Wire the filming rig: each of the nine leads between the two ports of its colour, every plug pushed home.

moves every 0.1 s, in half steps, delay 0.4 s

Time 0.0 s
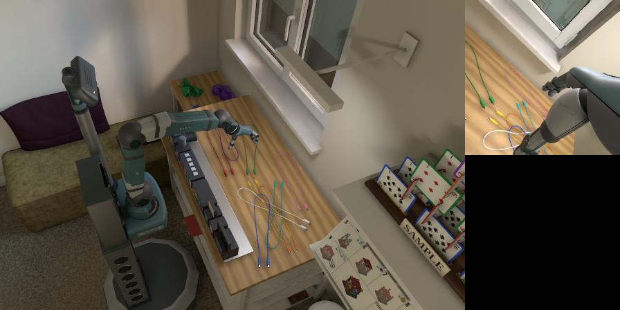C549 R524803536500600501591500542096t515488623i521606624m504606625e420739481

hold
R500496500
R500484500e500484500
R500466500e500466500
R500454500e500456500
R500446500e500456500
R500450500e500458500
R500458500e500458500
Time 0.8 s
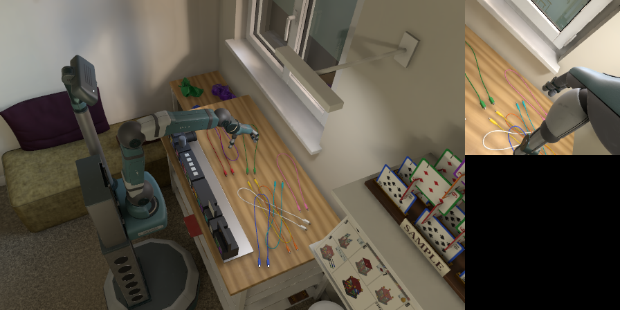C549 R524800536500600501591500542096t515488623i521606624m504606625e420738481

R500462500e500458500
R500458500e500458500
R500460500e500458500
R500466500e500458500
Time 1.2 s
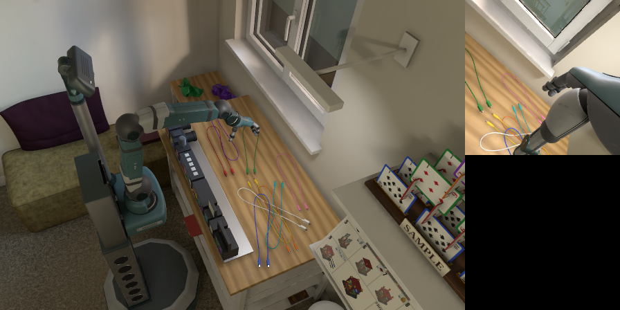C549 R524789536500600501591500542096t515488623i521606624m504606625e420729481

R500480500e501466502
hold
hold
hold
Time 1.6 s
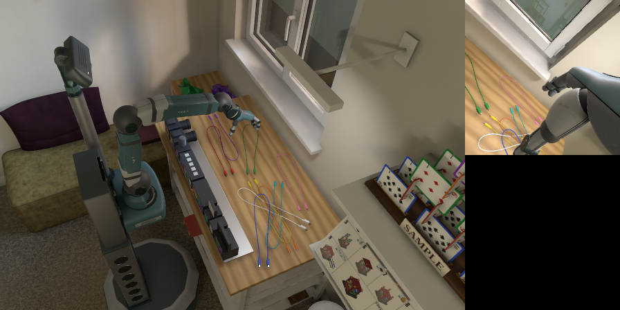C549 R524780536500600501591500542096t515488623i521606624m504606625e420720481

hold
hold
Rm500499500
Ri498500500m500488501
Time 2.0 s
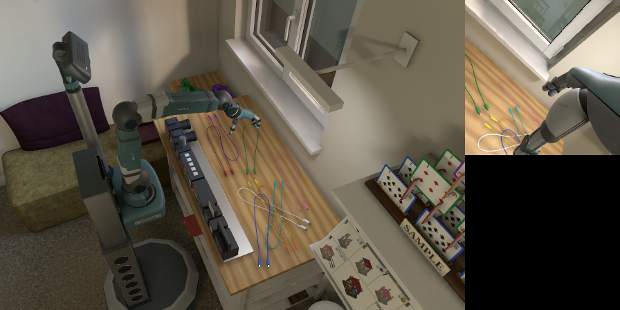C549 R524779536500600501591500542096t515488623i521606624m504606625e420715481

Ri496500500m500457488
Ri495500500m501442464
Rm502455454
Ri498500500m502478464
Rm501495484
Rm500498493
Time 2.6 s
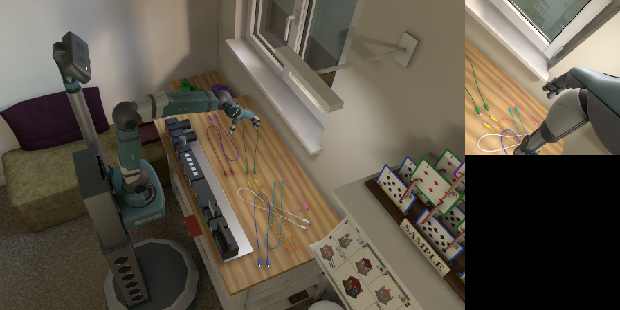C549 R524779536500600501591500542096t515488623i520606624m504599626e420716481

Rm500500495
R501502492500502500500t500510501i499489501
R503510476503508500500t500512501
R504522454506518500500t500514501i500487501
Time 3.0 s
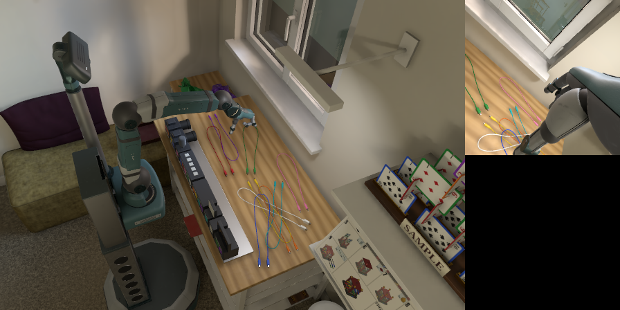C549 R524779536500600501591500542072t515488623i516605624m506544579e420716481

R508536427508528501500t500512500i500488500
R509546404510536502500t500513500i500487500
R510552390508538501500t500513500i500488500
R512554383507538499500t500512500i500488500
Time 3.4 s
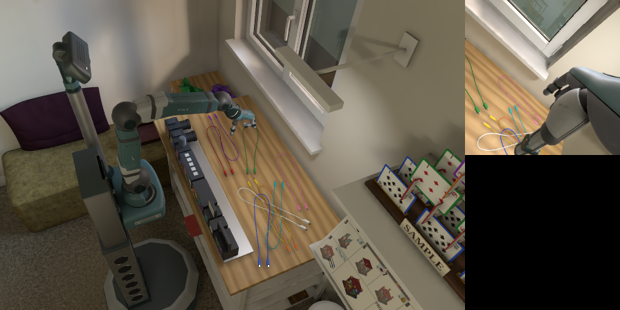C549 R524780534500600502592500540060t515496624i515596625m506544574e420715481

R513556382507538499500t500511500i500490500
R513556382507538499500t500508500i500495500
R512556380507538499500t500502500i500496500
R511556379507538499500t500502500i500498500
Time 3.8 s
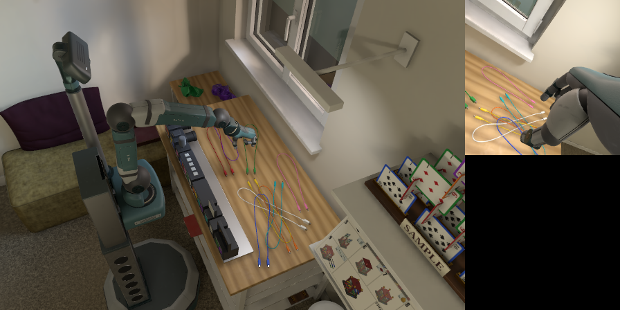C549 R525788519500600508598499520040t515509624i515583625m506544574e416715479

R509556380506538498500i500496499
R509556380506538498500i500499500
R509556377506538498500t500503499i500496499m500500499
R509556377506538498500t500501500i500501501m500499500
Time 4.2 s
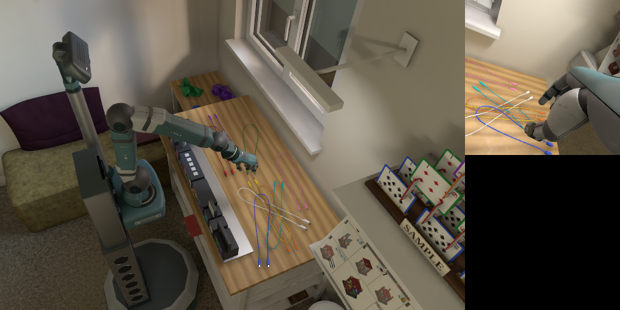C549 R528801492504599514599498488023t515521624i515573625m506544574e416715479

R508556379505536496500i500501500
R506556380505534496500m500500501
R506556380506534495500
R508556379506534495500
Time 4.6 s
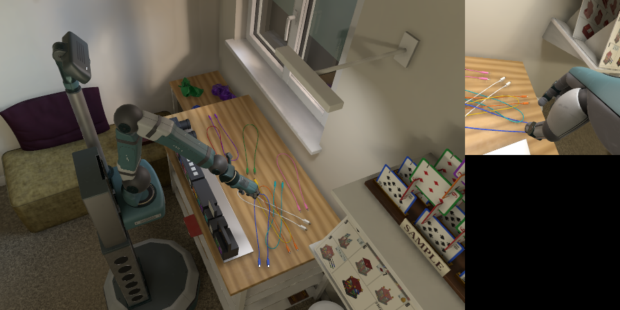C549 R531813469510598518592498461020t515522624i515571625m506544574e424716478

R508558379506532495500
R508558381505532493500
R506556383505530493500
R506556383505530493500
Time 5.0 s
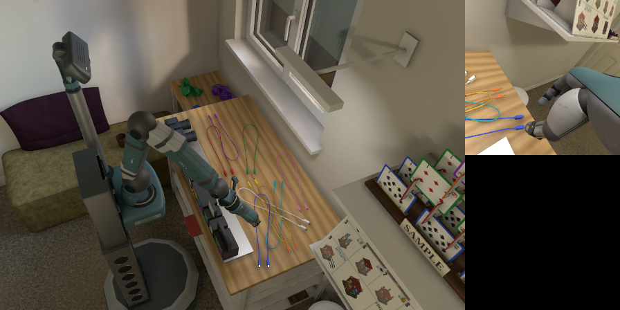C549 R533825445517597520579498438020t515522624i515571625m506543574e436718472

R505556384505528493500
R506552391503526495500
R505546403503522495500
R504538419502518496500
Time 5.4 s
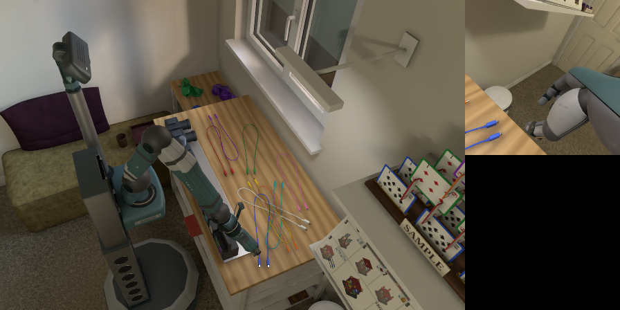C549 R535837421526595519562499421020t515522624i515572625m506543574e448724460

R502526442500512497500
R499516466500506497500
hold
hold
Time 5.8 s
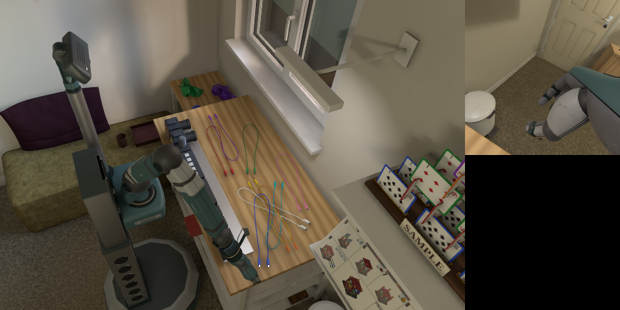C549 R537848399533593517546500411020t515522624i515572625m506543574e458733448

R499498498500500500500
hold
hold
B500500502
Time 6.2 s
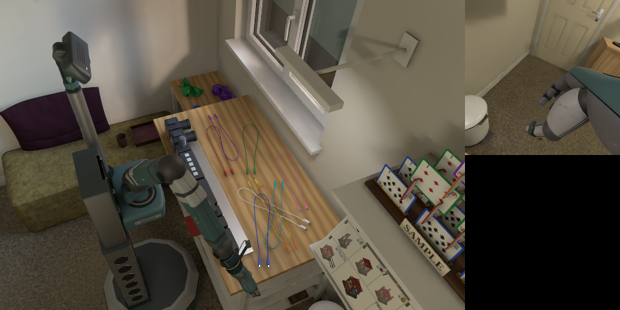C549 R538852391535592516541500409020t515522624i515572625m506543574e460737443

B500500508
B500500517
R500500500 B500500527
R501500502 B500500536
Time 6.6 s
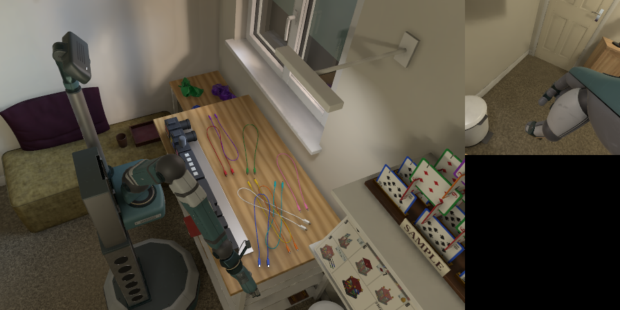C549 R538852391535592516541500409020t515522624i515572625m506543574e460737443

B500500545
B500500552
B500500559
B500500565
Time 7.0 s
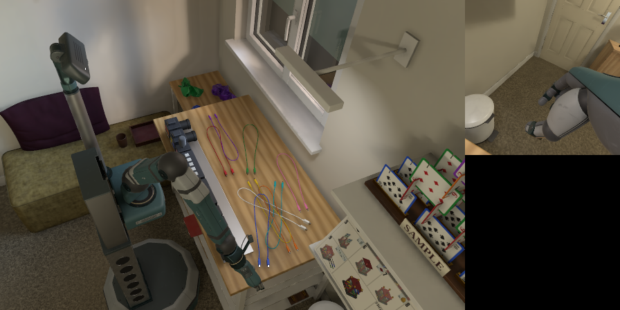C549 R542852399534592518546500411020t515522624i515572625m506543574e461737446

R501500502 B500500571
B500500575
B500500578
B500500581
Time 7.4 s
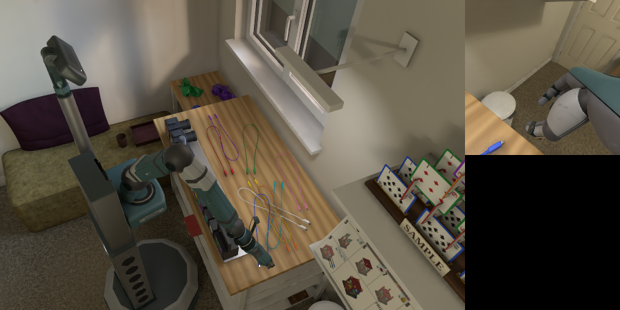C549 R553852423531592523560500420020t515522624i515572625m506543574e465737455

R498500501 B500500582
B500500581
B500500579
B500500578
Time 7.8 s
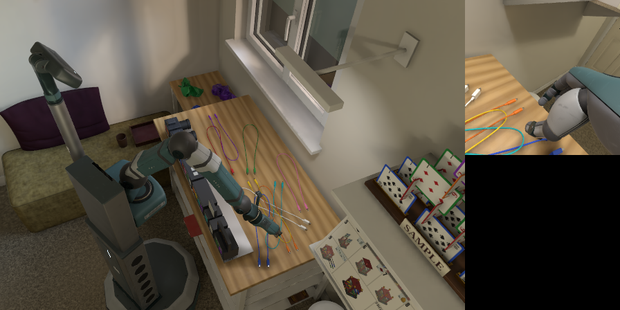C549 R560852459525592530577500436020t515522624i515572625m506543574e467737470

B500500575
B500500570
B500500563
B500500558
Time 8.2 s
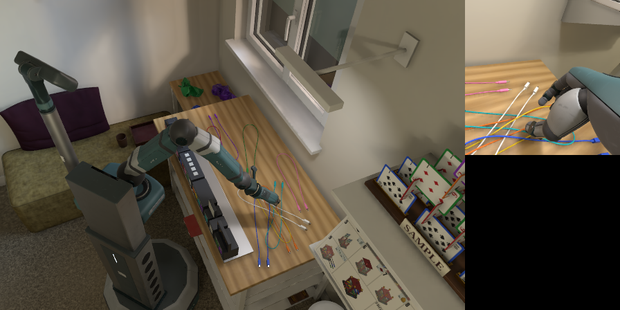C549 R559852498517592535590500456020t515522624i515572625m506543574e466737486

R500500500 B500500550
B500500542
R502500499 B500500534
B500500525
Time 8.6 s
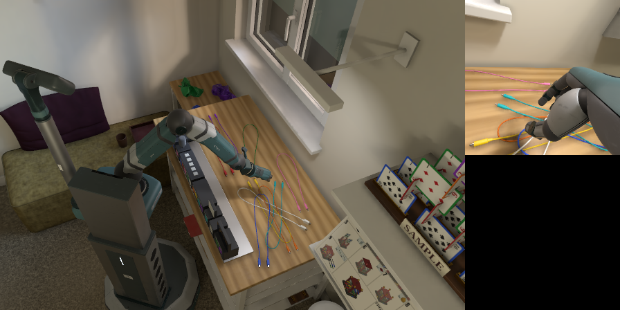C549 R551852526510592537596500473020t515522624i515572625m506543574e462737499

B500500516
R502498499 B499500508
B493500512
B483500527
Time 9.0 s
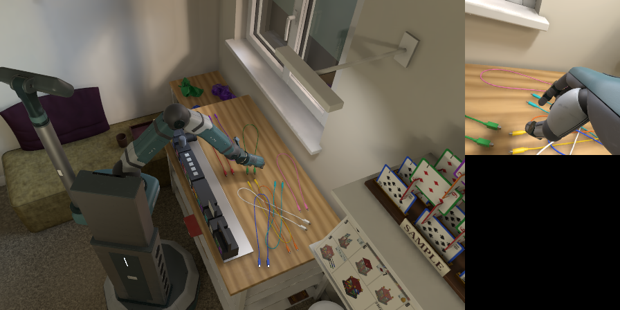C549 R543852546505592538599500487020t515522624i515572625m506543574e458737506

R497500500 B472499545
B467498555
B467498553
B475499540
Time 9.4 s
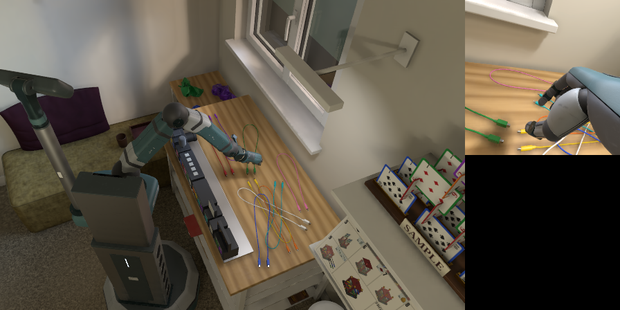C549 R540852550503592538600500491020t515522624i515572625m506543574e456737508

B486500521
R500500503
R501500502
hold
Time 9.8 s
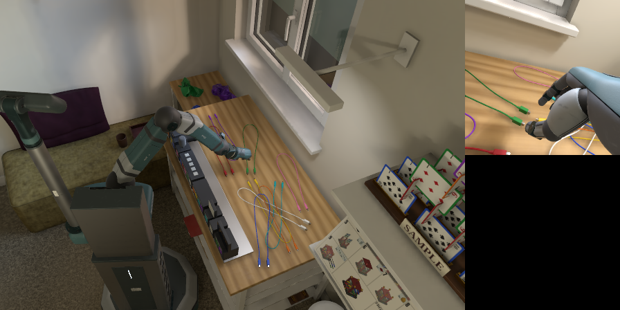C549 R525852557497592539600500507020t515522624i515572625m506543574e450738502

hold
hold
hold
R513514499500502500500
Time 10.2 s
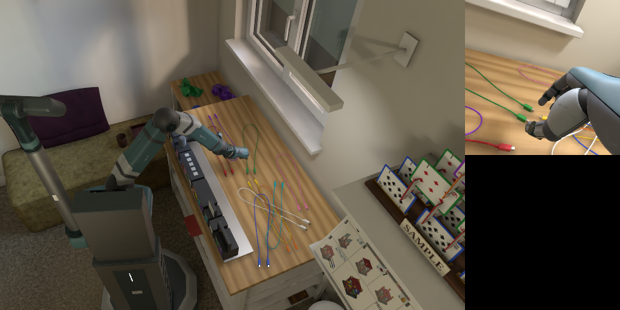C549 R523852557496592538600500509020t515522624i515572625m506543574e449737501

R529532496500504500500
R553556493500506500500
R569574490500508500500
R571580490500508500500
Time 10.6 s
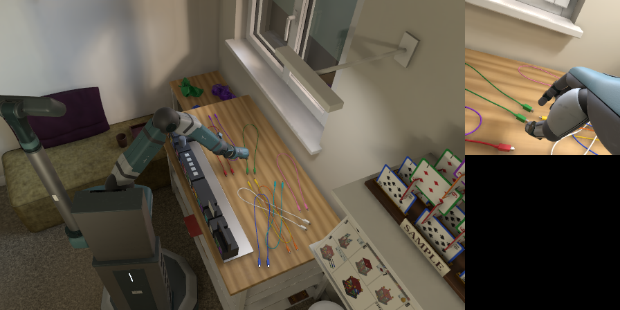C549 R524852557497592539600500509020t515522624i515572625m506543574e449737501

R565578489500506500500
R546560492502504499500
R529540493502504499500
R513518494
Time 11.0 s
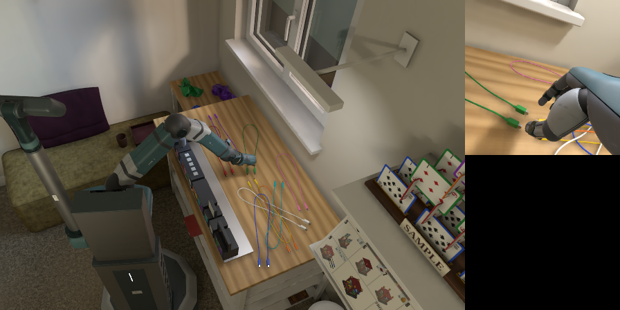C549 R536865556498592538600501504020t515522624i515572625m506543574e458747503

hold
R502500499
hold
R501500502
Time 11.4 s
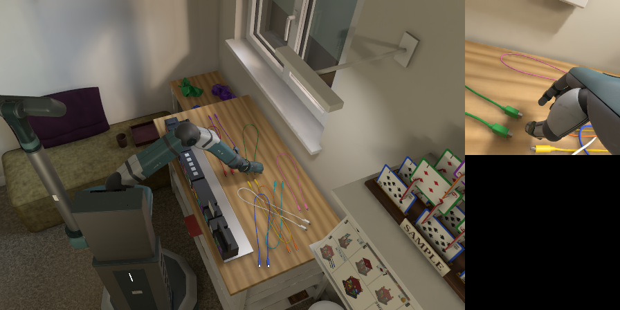C549 R544876555499592539600501501020t515522624i515572625m506543574e466760505

R505506514500498500500
R508516530500496500500
R511526543500494500500
R515530551500494500500
R513532542500494500500
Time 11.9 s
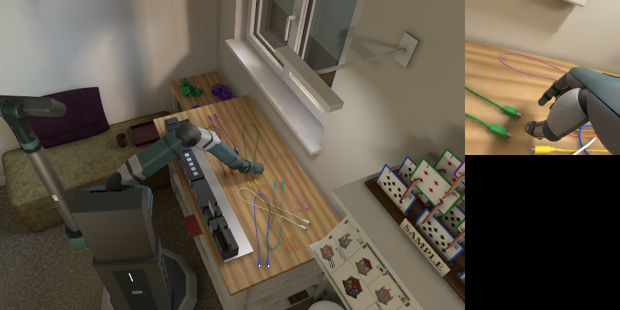C549 R545877555499592539600501501020t515522624i515572625m506543574e467761505

R509534529
R505532514
R501526504
R503516500
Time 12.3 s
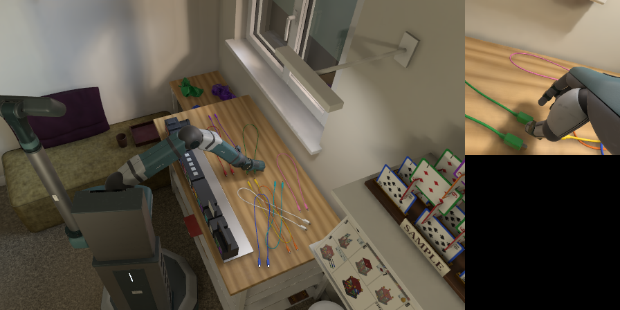C549 R547881563498592538600501504020t515522624i515572625m506543574e469768509

R507506502
R511496501
R513492499
R516490500
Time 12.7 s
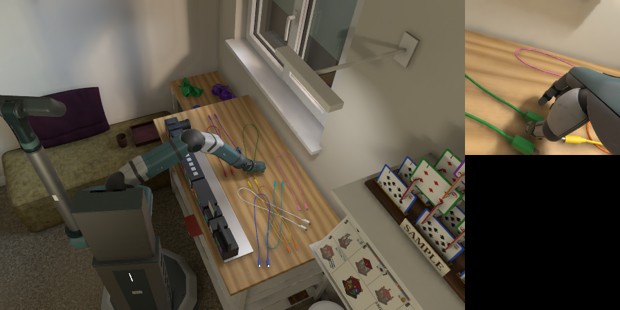C549 R548889567497592538600501506020t515522624i515572625m506543574e470776512

R517492501500502500500
R516494500
R516496500
R517494501
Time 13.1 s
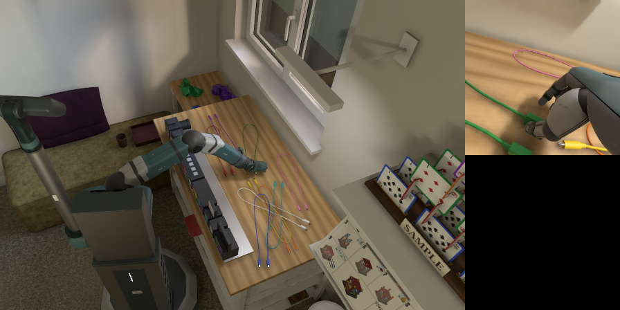C549 R551888567497592538600501505020t515522624i515572625m506543574e471777511

R514492498502502499500
R502484487
R489476475500502500500
R475474463500504500500
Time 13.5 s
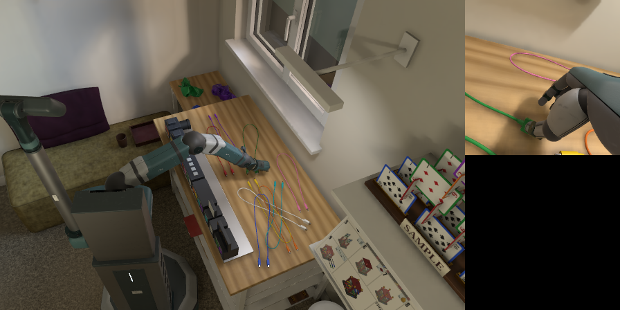C549 R554887568498592538600501505020t515522624i515572625m506543574e472778511

R468476454500504500500
R470482457
R477486467498502501500
R487492482
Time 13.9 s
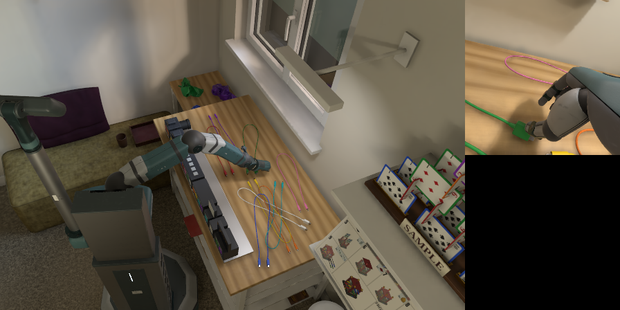C549 R554883564499592539600500503020t515522624i515572625m506543574e471775510

hold
R500502500500500500500
R500502500
hold
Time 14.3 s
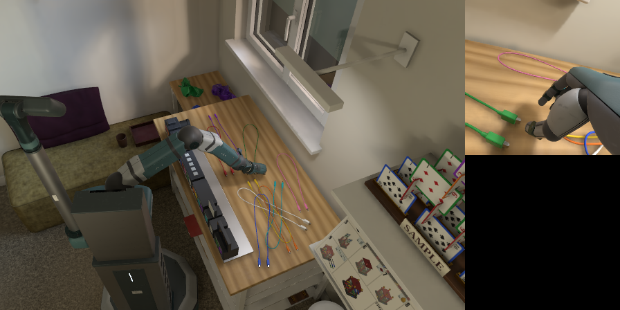C549 R548879556500592539600500500020t515522624i515572625m506543574e469765506

R500500503
R500504516500498500500
R500510530500496500500
R501516544500494500500
R502522551500494500500
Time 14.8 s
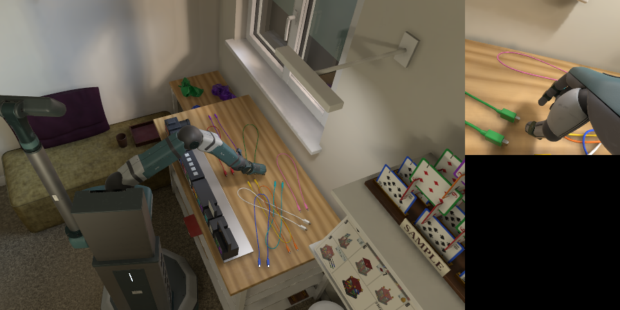C549 R548879556500592539600500500020t515522624i515572625m506543574e469765506

R502528541500494500500
R500530521
R499526508
R500520503
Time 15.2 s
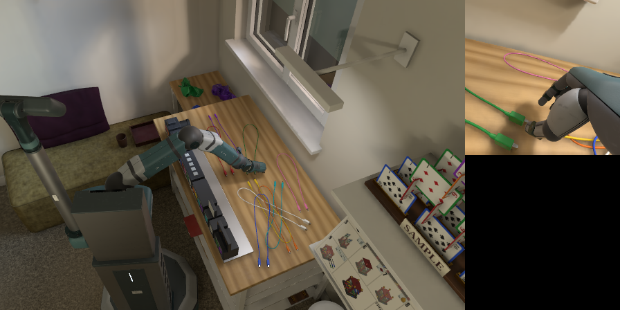C549 R548881561498592539600500503020t515522624i515572625m506543574e469768508

R503514500
R508504501
R511496501
R511492501
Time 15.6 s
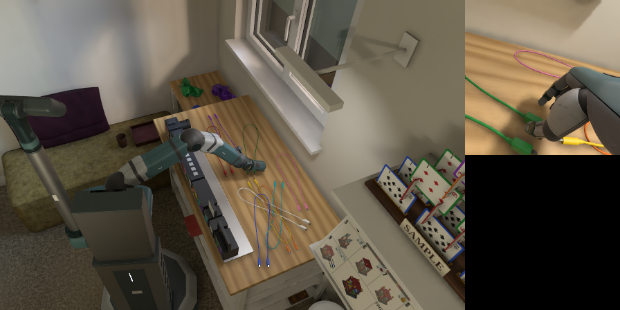C549 R549887567497592538600501506020t515522624i515572625m506543574e470775511

R511492501500502500500
R513492499
R514494501
R514496501
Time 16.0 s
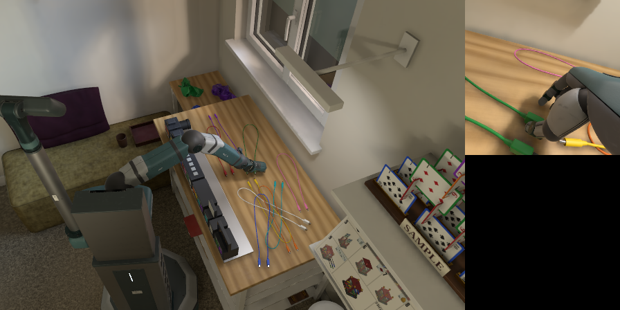C549 R550889567497592538600500506020t515522624i515572625m506543574e471777512

R516500500
R516502500500502500500
R513502499
R510504499
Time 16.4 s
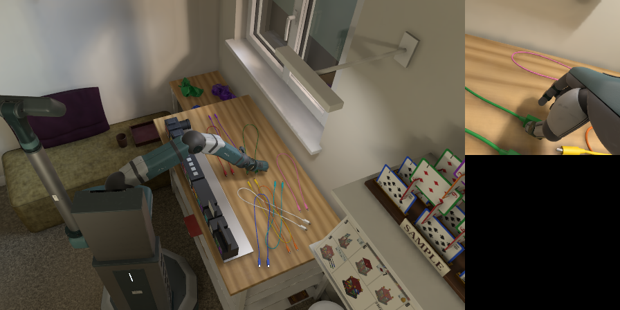C549 R553887568498592538600501505020t515522624i515572625m506543574e471778511

R508504501
R506506500
Rt499499500
hold
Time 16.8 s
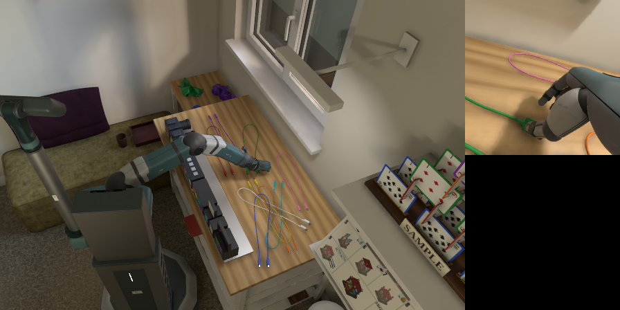C549 R556887568498592538600501504020t515522624i515572625m506543574e472780511

Rt499500500
hold
hold
R500504500
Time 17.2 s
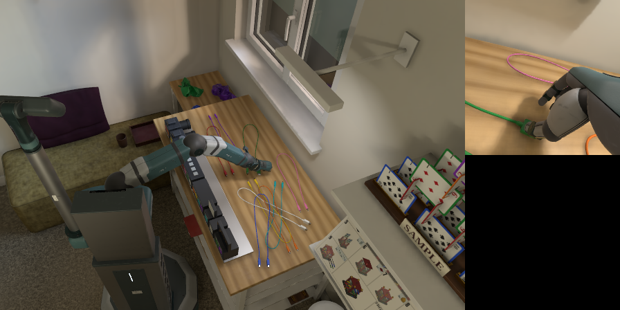C549 R557887568498592538600501504021t516522624i515572625m506543574e473781511

R500500500t499501500
R500494500
R499488498t499501500
R494480490
R486476478502502499500t501500500
R474476464500504500500t501500500
R465478454500504500500
R465480454500504500500
